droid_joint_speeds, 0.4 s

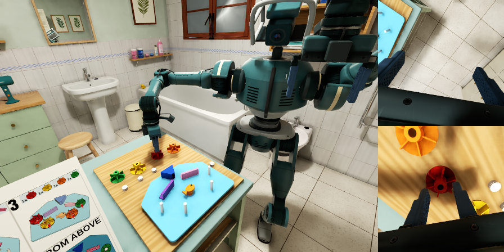R joints 79 88 -85 113 -93 85 -111, 360 -429 66, 0 0 -100, 70 71 0, 38. L joints 144 25 -112 88 -43 98 -124, 402 109 383, 0 0 -100, 0 100 0, 110. Torso joints 333. Base. Camera 885 11 527, -78 -40 -48, -43 90 -5

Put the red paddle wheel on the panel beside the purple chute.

[-0.09, -0.02, -0.05, -0.03, -0.06, -0.13, 0.01, 1.00, 0.00, 0.00, 0.00, 0.00, 0.00, 0.00, 0.00, 0.00, 0.000, 0.000, 0.000, 0.000]
